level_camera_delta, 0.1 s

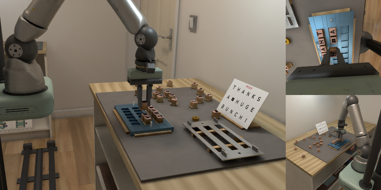R 14 335 940, 0 100 1, -96 0 -27, 19. Base. Camera 411, 1 31 95, 100 -3 0

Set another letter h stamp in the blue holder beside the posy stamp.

R497500496500497500481 B500500500
